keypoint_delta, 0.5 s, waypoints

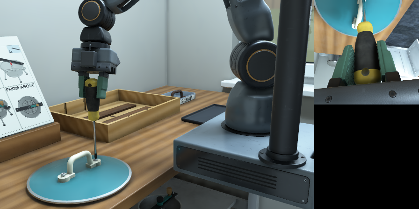R -156 166 755, -6 96 -28, 99 2 -16, 32. Base. Camera 368, 0 25 97, 100 1 0

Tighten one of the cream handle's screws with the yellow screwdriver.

R473496493571502480536501546 B500500500
